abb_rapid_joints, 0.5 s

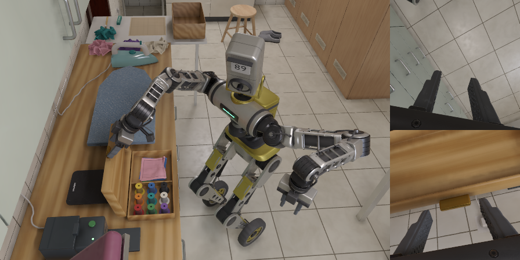R joints 122 -6 -111 38 -87 90 -109, 626 -67 247, 50 -32 -81, 54 84 0, 70. L joints 41 122 -23 110 120 -101 21, 248 468 176, 0 0 -100, -26 97 0, 40. Torso joints 322. Base. Camera 888 737 1128, -45 -56 -70, -80 61 3
T_ROB_R: MoveAbsJ [121.9,-5.7,-110.6,37.6,-87.0,90.5,-109.3], vmax, fine, tool0;
T_ROB_R: g_MoveTo 69.6;
T_ROB_L: MoveAbsJ [40.9,121.8,-23.4,110.3,120.2,-100.6,20.8], vmax, fine, tool0;
T_ROB_L: g_MoveTo 40.1;
Set_torso [321.9];
Set_base [0.0,0.0,0.0];

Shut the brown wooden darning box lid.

T_ROB_R: MoveAbsJ [119.6,-5.3,-111.4,37.0,-88.0,88.3,-109.7], vmax, fine, tool0;
